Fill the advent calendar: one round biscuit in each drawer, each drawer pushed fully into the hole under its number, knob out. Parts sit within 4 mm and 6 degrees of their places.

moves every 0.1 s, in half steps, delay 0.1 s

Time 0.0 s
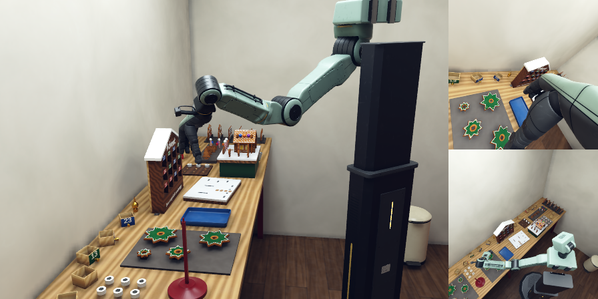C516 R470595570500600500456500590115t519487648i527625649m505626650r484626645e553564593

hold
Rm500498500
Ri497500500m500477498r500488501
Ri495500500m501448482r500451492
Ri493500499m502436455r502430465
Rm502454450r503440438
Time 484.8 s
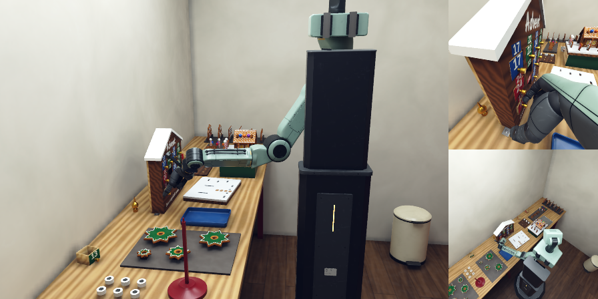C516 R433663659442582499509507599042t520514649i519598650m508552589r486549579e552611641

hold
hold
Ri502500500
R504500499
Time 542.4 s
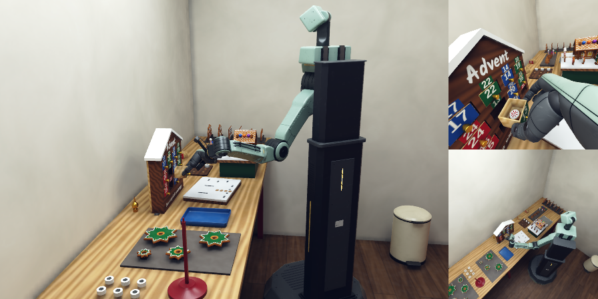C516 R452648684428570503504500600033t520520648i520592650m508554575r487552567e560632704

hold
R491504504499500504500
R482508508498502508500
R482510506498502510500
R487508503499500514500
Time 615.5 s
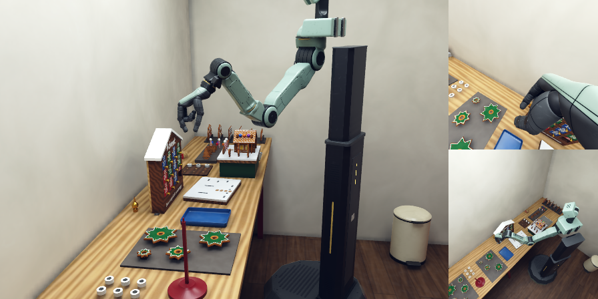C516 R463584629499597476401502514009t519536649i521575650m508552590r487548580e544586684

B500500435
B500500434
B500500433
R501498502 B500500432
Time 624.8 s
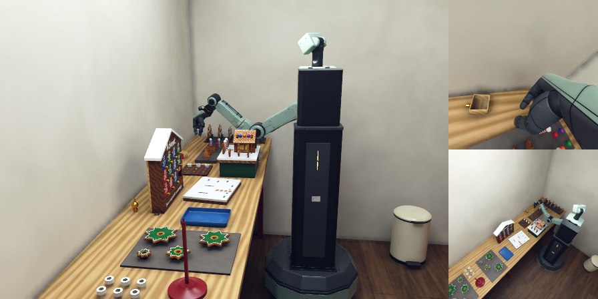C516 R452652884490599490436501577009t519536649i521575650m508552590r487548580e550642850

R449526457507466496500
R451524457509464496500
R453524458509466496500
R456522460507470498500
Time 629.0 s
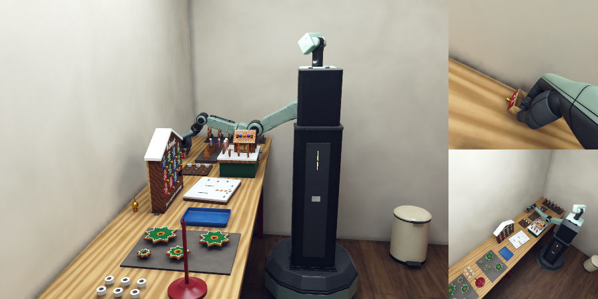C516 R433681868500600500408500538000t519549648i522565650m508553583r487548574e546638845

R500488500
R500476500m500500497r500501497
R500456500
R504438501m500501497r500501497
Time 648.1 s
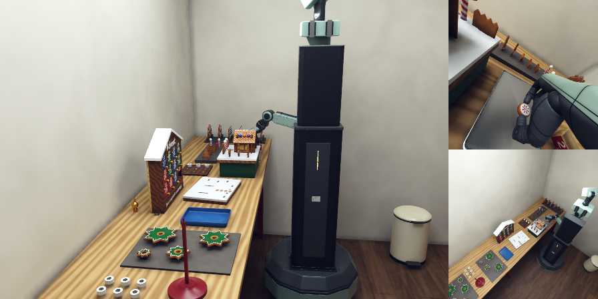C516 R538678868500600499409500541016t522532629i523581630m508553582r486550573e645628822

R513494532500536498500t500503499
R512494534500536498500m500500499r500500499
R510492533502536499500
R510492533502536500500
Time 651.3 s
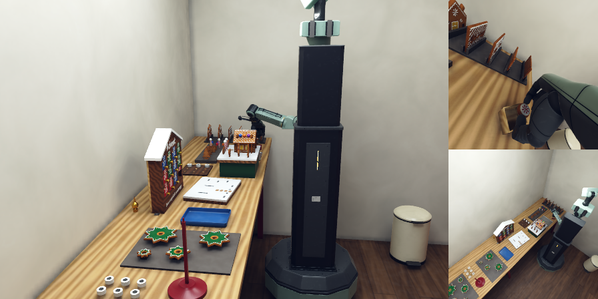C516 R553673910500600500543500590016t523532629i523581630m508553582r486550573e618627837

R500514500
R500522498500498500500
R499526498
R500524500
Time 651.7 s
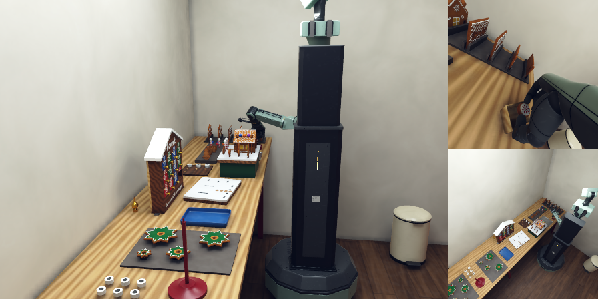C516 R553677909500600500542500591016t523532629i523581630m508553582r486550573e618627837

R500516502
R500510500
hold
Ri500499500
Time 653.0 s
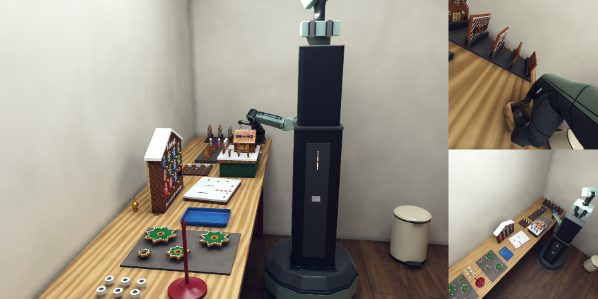C516 R553681909500600500542500591022t523527629i522584630m508553582r486550573e618627837

R500498500
R500482500
R500464500m500500503r500499503
R500456500m500500505r500499505
R500460500m500500506r500499505
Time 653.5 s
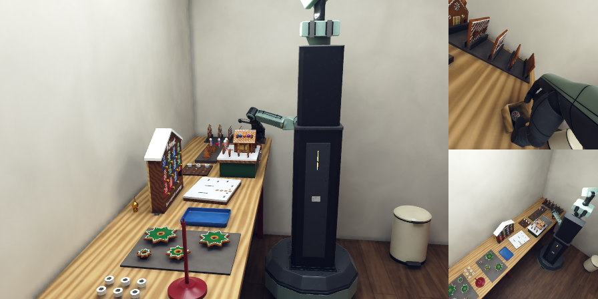C516 R553677909500600500542500591023t523527629i523585630m508553582r487550573e618627837

R500476500r500500504
Rm500500503r500500502
hold
Rr500500501
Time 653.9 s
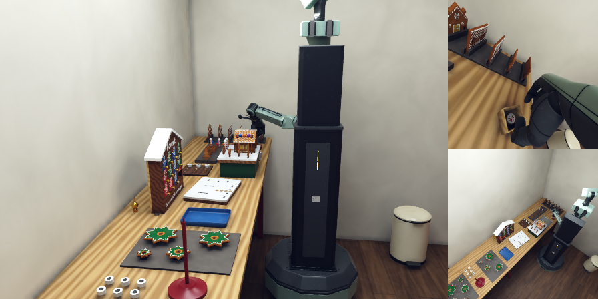C516 R553671909500600500542500591023t523527629i523585630m508553589r487549579e618627837

hold
Rt500498504i499504506
Rt500488514i497516516
Rt500476519i497530518
Rt498467514i498533510
Rt499472505i500521502
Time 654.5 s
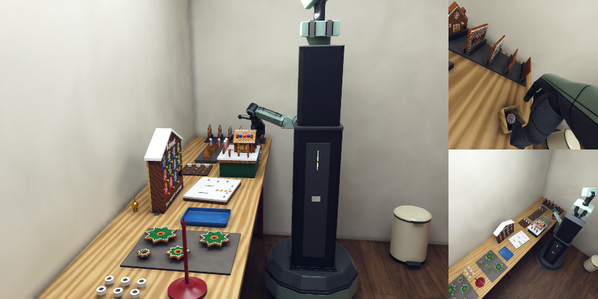C516 R553671909500600500542500591044t523515643i519603647m508553589r487549580e617627837

Rt498484499i501508499
Rt498494498
Ri500501500
Rt499503501i500499501
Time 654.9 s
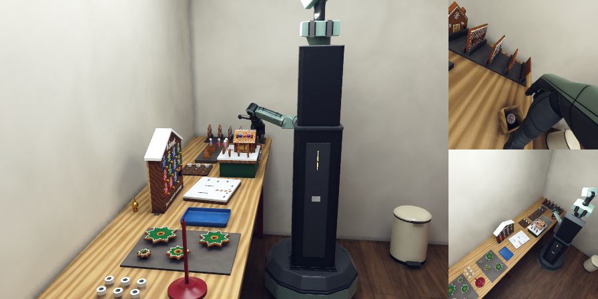C516 R553671909500600500542500591083t520487647i520624649m508553589r487549580e617627837

R502498499501502502500t500507501i500496501
R503498497503506505500t500510501i500492501
R503498495506512510500t500511501i500491501
R504498491507516514500i500493499
R505498487510518517500t500506500
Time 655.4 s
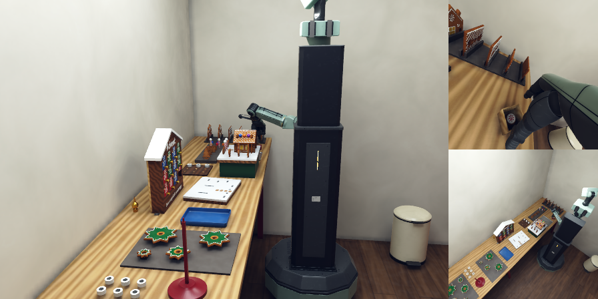C516 R553671909496600503547500588067t520496648i520612652m508553589r487549580e619627836

R508496483512522517500
R508496483514524520500t500502498i500497499
R508498483514524520500t500505500i500496500
R506496485516524518500i500495500
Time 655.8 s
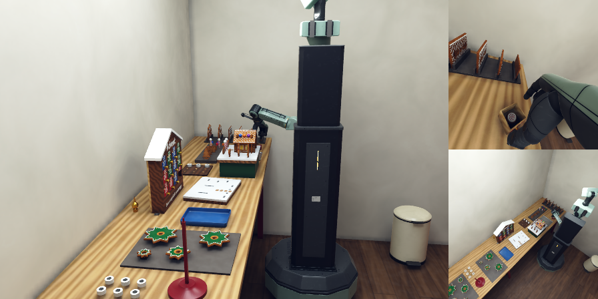C516 R554670906483598513561500580059t520503649i520609650m508553589r487549580e624628833

R504498484517524516500t500504500i500495500
R504498483517522516500t500503500
R506498483517522516500
R504496483519524515500t500499500i500498500
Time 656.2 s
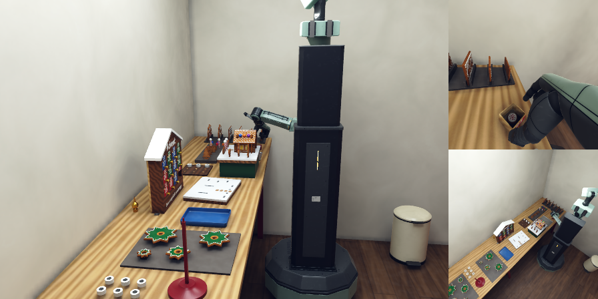C516 R555669903474592530574499567050t520508649i520602650m508553589r487549580e629629830

R504496483519524515500t500503500i500495500m500500498r500500498
R504498483519524513500t499501500i499500500m500500501r500499500
R502498482520524511500t500502500i500498500m500499500
R502498484520522511500i500502500m500500501r500500501
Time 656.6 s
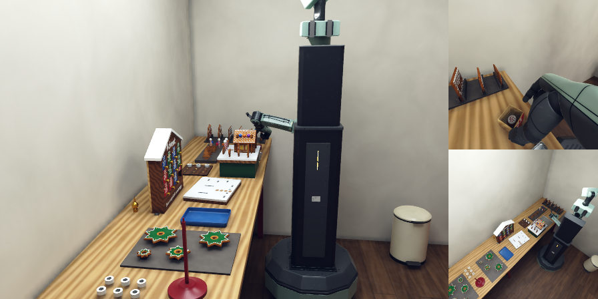C516 R556668900471582548585500552047t520510649i520599650m508553588r487549579e630629829

R501500486518520511500
R502504490515516508500
R502510492509512504500
R501516496504506501500
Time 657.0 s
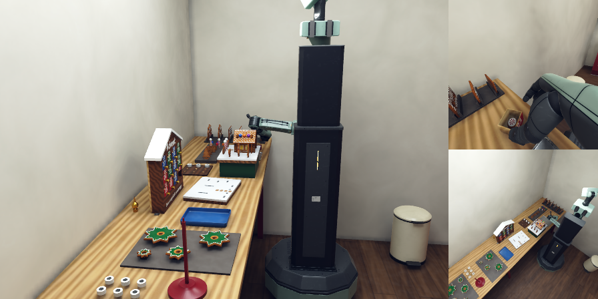C516 R557668897474572564592500538047t520510649i520601650m508553589r487548580e628629829

R498518500
R500512500
hold
hold
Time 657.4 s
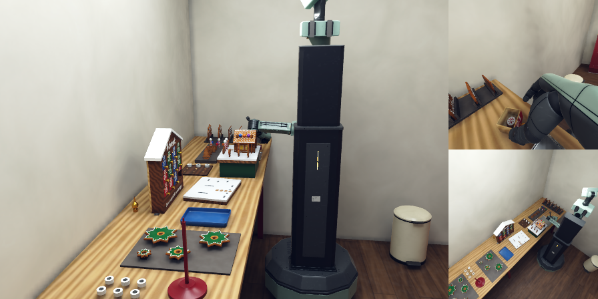C516 R556671897475571566593500536047t520511649i520601650m508553589r487548580e627629829

R500500500
R500502502
R496506507
R495512513
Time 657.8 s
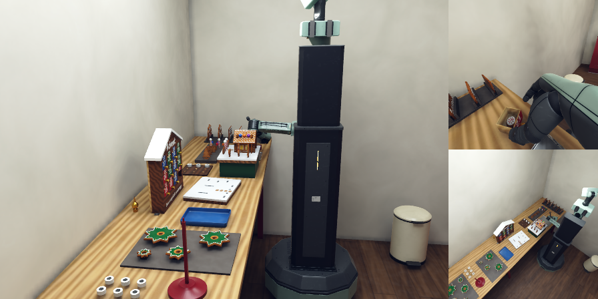C516 R556671897475571566593500536047t520511649i520601650m508553589r487548580e627629829

R492520523
R488528530
R490534522
R495536511
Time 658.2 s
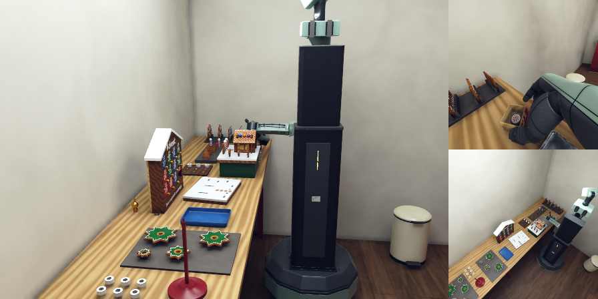C516 R554676903475571566593500536047t520511649i520601650m508553589r487548580e624628830

R499528504
R500520500
hold
hold
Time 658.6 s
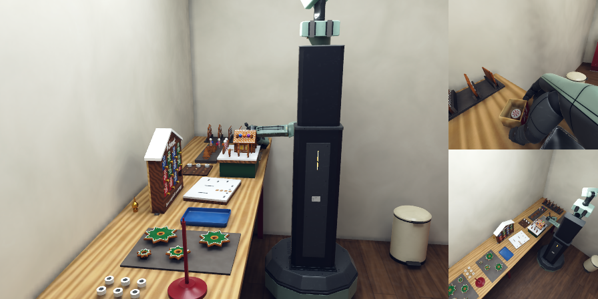C516 R554682904475571566593500536047t520511649i520601650m508553589r487548580e622628831

R500500500i500498500
Rt500504500i500495500
Rt500508500i500492500
Rt500511500i500490500
Rt500511500i500495500
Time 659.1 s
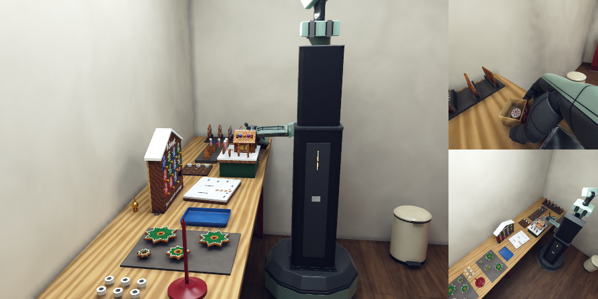C516 R554682904475571566593500536041t520514649i520596650m508553589r487548580e622628831

Rt500499500i500499500
Rt500504499i501493499m500500499r500500499
Rt500511498i501485498m500500496r500500496
Rt501519497i502480497
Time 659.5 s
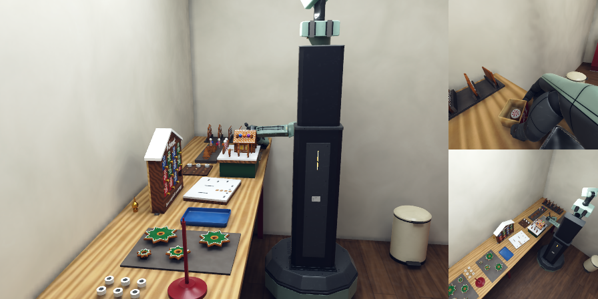C516 R554682904475571566593500536035t520518649i520591650m508553589r487549579e622628831

Ri502482497m500500496r500500496
Rt501521496i502480496m500500496r500500497
Rm500500496r500500497
Rm500500496r500501497
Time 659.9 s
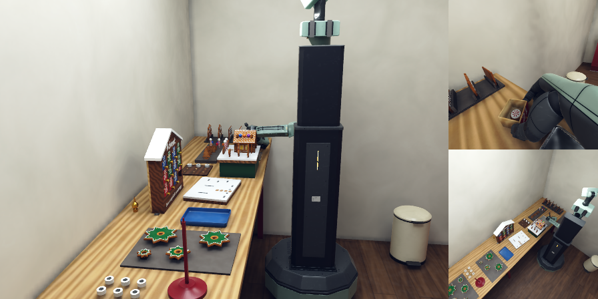C516 R554682904475571566593500536033t520519649i519590650m508553583r487549574e622628831

Rt501520497m500500496r500501497
R500494500502500500500
R500484500i503480496m500500497r500501497
R500468498
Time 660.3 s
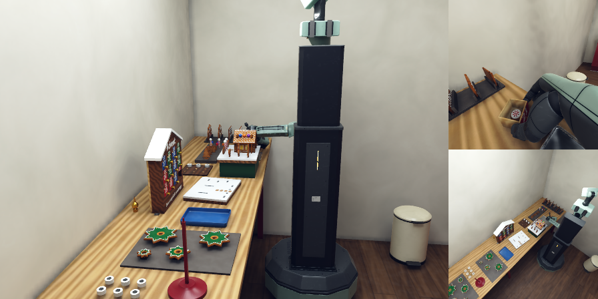C516 R554681904475571566593499536033t520519649i519590650m508553579r487550571e622628831

R500456498m500501498r500501497
R497452497502498500500
R491448494502496500500
R482442487500492500500
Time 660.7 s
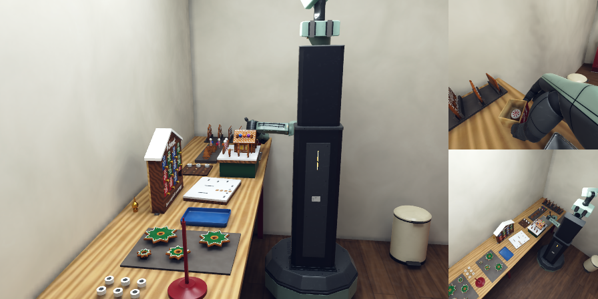C516 R553672903474570566593500537034t520519649i519590650m508554577r486551568e624628830

R472436481500486500500
R464436473500482500500
R455440464500478500500
R443454457502472500500
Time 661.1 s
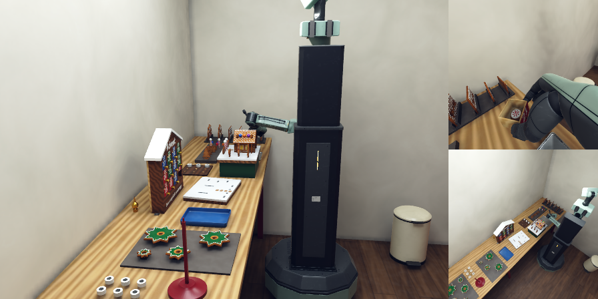C516 R546658897466571562588500548034t520519649i519590650m508554576r486551567e624628830

R432468450502466500500
R428480447500464500500
R429488445500464500500
R427488445500464502500
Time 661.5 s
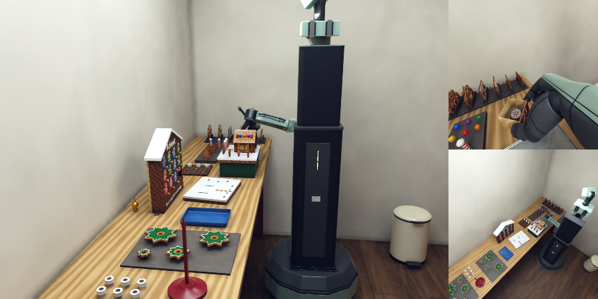C516 R531651886452571552573499568034t520519649i519590650m508554576r486551567e622628829

R427482447500464502500
R427474447500462502500
R427470447500462502500
R427462447500464500500
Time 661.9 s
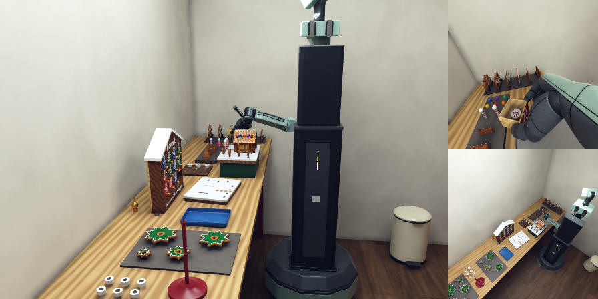C516 R514646873439570537551499586034t520519649i519590650m508554576r486551567e619628827

R426456449500464500500
R428454449500464502500
R429454452500464502500
R435458455498468501500
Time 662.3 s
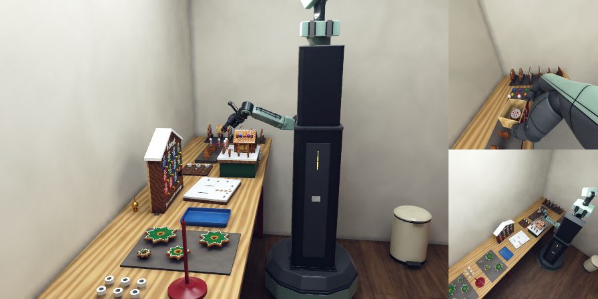C516 R497637860432570520527499596034t520519649i519590650m508554576r486551567e613627826

R442460459498472501500
R453466466500476500500
R463474474500480500500
R473482483500486502500
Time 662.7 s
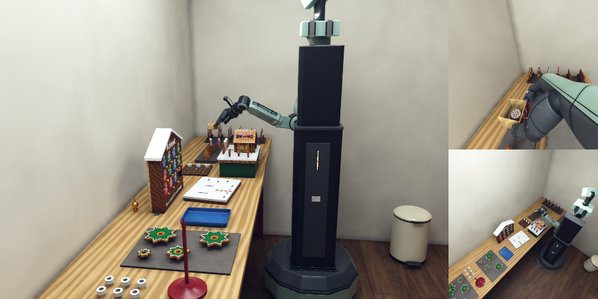C516 R484629851430571505506500600034t520519649i519590650m508554576r486551567e606625825

R486490490500492502500
hold
hold
R500500500
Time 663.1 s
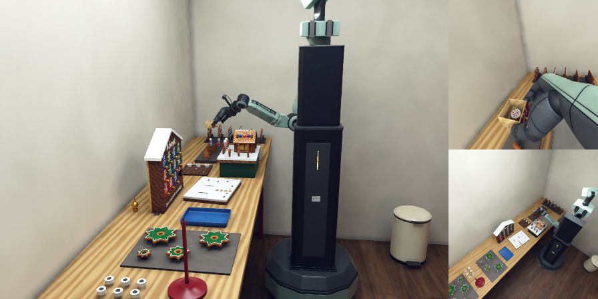C516 R482627849429570501501500600034t520519649i519590650m508554576r486551567e603624825

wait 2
B496500500
B490500500
B484500500
B478500499
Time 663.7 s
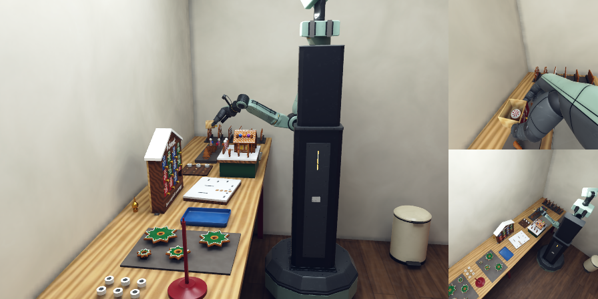C516 R481627848429570501501500600034t520519649i519590650m508554576r486551567e603624823

B471500499
B465500499
B460500499
B455500499
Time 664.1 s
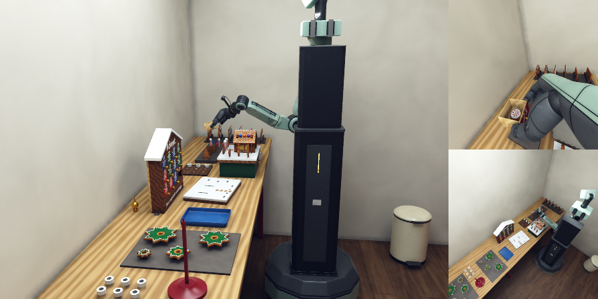C516 R480627835429570501501500600034t520519649i519590650m508554576r486551567e602624811

B451500499
B447500499
B443500498
B440500498
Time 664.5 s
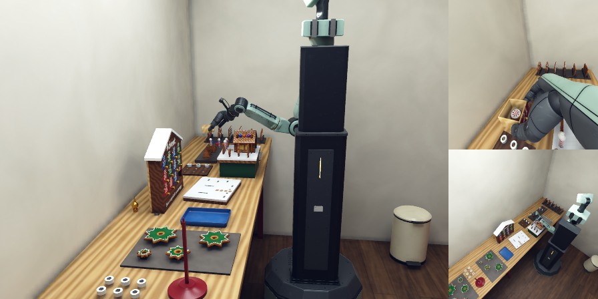C516 R477627814429570501502500600034t520519649i519590650m508554576r486551567e599624789

B439500498
B438500499
B438500499
B438500499
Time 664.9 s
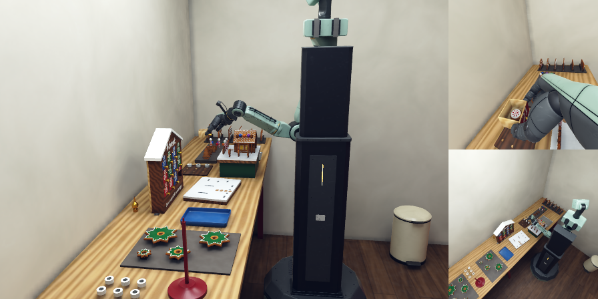C516 R474627787429570502502500600034t520519649i519590650m508554576r486551567e596624762

B438500498
B440500498
B443500498
B446500499
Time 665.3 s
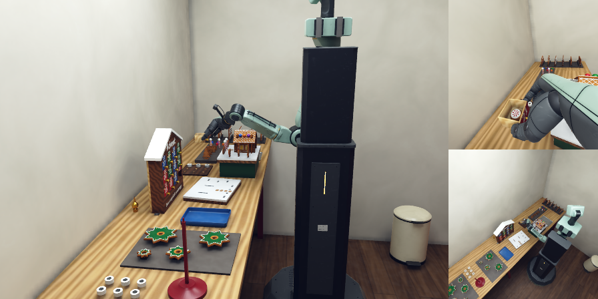C516 R470627761429570502503500600034t520519649i519590650m508554576r486551567e592624735

B449500499
B453500499
B458500499
B464500499
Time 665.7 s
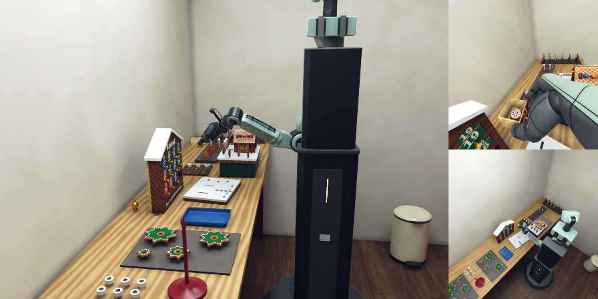C516 R467627738429570502503500600034t520519649i519590650m508554576r486551567e589624712

B470500499
B476500499
B482500500
B488500500
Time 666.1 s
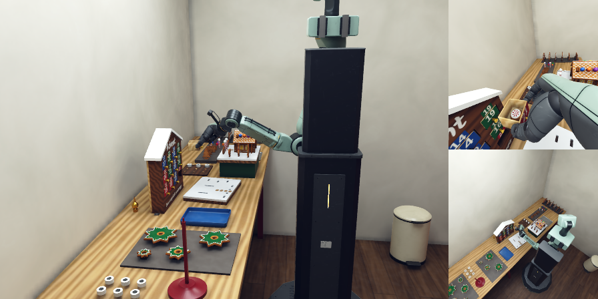C516 R466627725429570503503500600034t520519649i519590650m508554576r486551567e587624698

B494500500
hold
hold
hold
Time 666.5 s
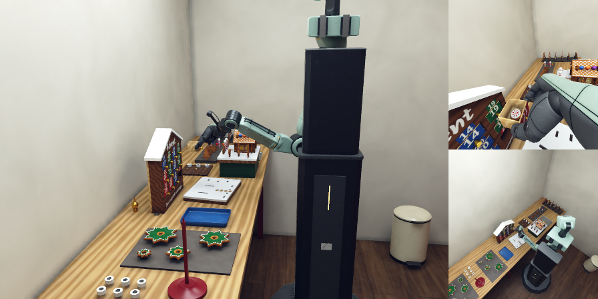C516 R465627722429570503503500600034t520519649i519590650m508554576r486551567e587624695

hold
hold
R500506498
R500516500
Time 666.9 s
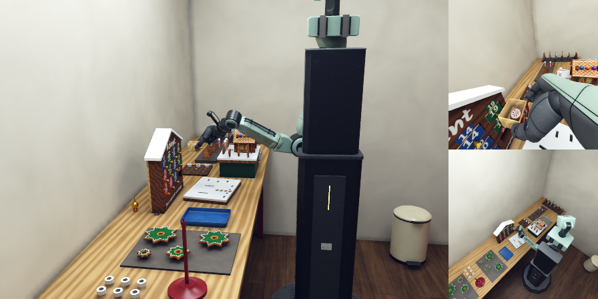C516 R465627722429570503503500600034t520519649i519590650m508554576r486551567e587624695

R500530500
R500544498
R501560494
R503574495
